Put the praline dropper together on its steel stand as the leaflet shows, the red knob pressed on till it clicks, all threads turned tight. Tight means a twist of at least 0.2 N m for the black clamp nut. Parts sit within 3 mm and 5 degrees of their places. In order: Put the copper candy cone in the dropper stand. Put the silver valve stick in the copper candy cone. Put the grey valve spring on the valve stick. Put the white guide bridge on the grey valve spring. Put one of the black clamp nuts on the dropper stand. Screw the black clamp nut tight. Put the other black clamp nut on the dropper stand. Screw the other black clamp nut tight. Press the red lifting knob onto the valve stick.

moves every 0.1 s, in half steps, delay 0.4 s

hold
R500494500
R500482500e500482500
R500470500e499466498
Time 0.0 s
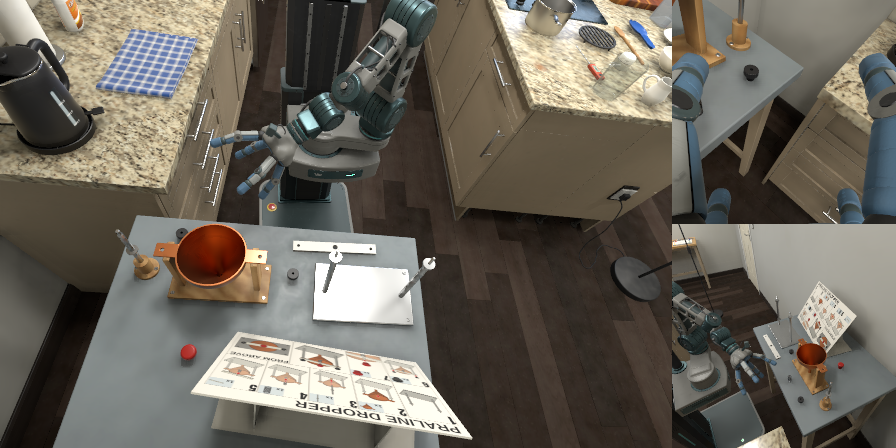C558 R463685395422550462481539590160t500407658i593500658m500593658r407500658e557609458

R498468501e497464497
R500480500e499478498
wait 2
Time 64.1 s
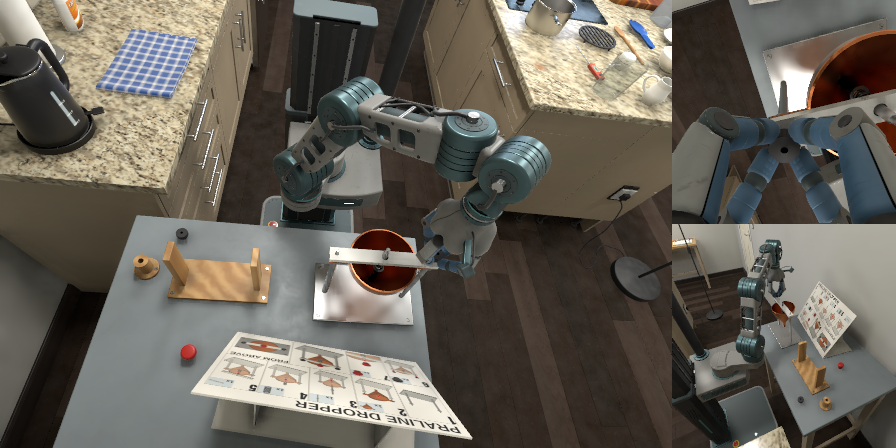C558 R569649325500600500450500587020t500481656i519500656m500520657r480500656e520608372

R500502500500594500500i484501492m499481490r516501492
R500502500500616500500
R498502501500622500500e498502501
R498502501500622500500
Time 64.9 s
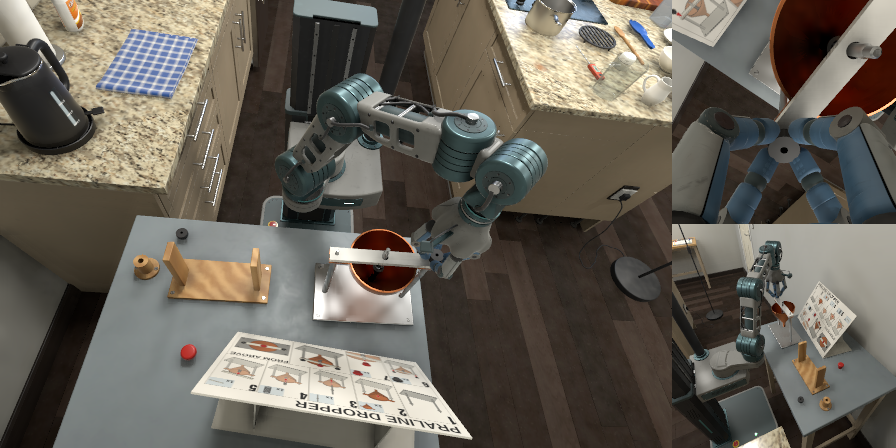C558 R569650326500600500539500592020t500481657i519500656m500520657r480500656e519608373

R500502500502622499500i484501492m499481490r516501492
R500502500502622499500i484501492m499481490r516501492
R500502500501620502500i484501492m499481490r516501492
R500502500501620502500i484501492m499481490r516501492e501500497
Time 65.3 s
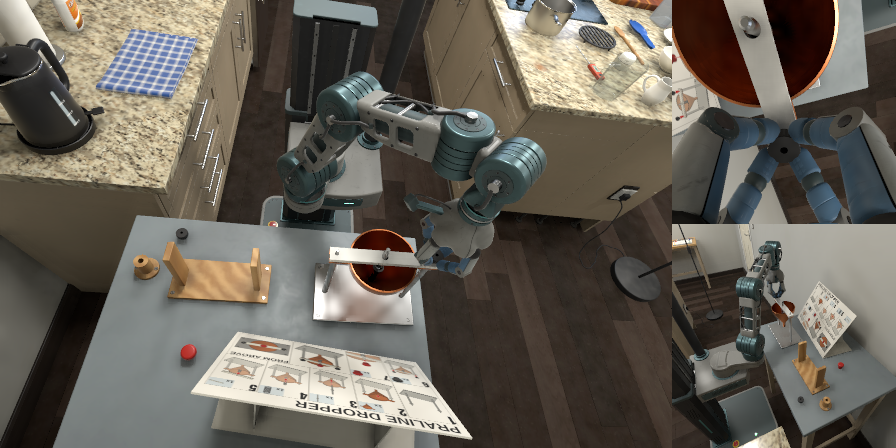C558 R569650326500600499596500528020t500481657i519500656m500520657r480500656e520607374

R500502500500620500500i484501492m499481490r516501492
R500502500499620498500i484501492m499481490r516501492
R502502499500622500500i484501492m499481490r516501492
R500502500500620500500i484501492m499481490r516501492
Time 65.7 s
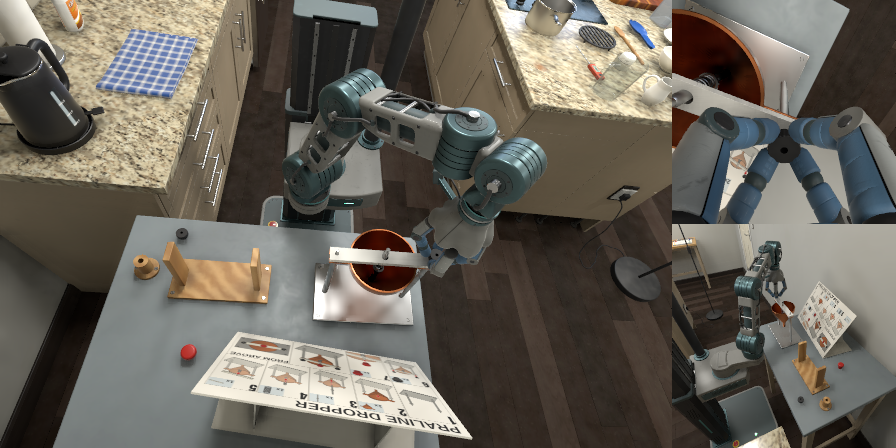C558 R569650326500600500581500442020t500481657i519500656m500520657r480500656e520606375

R500502500500620500500i484501492m499481490r516501492
R500502500500620500500i484501492m498481490r516501492
R502502499502620499500i484501492m498481490r516501492
R499502498500622500500i484501492m498481490r516501492
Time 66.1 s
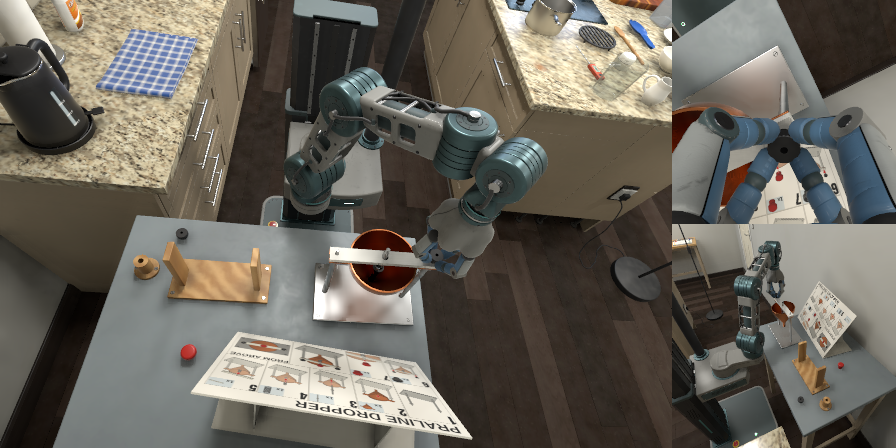C558 R569650326500600500505500400020t500481656i519500656m500520657r480500656e521605376

R499502498500622500500i484501492m498481490r516501492e502498503
R499502498500620500500i484501492m498482490r516501492
R499502498500620500500t500507497i488501494m499486493r512501494
R500502500500620500500t500503499i496500498m500495498r504500498
